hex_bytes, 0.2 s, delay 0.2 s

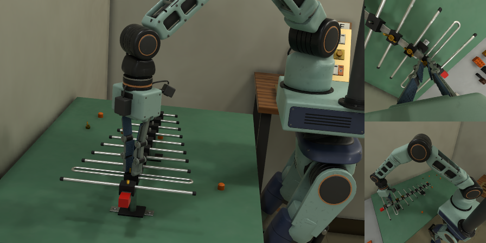R -72 523 1184, -1 100 0, 76 0 -65, 14. Base. Camera 658, 3 33 94, 100 -8 0

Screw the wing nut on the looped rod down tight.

800800800800800800D0E800800800
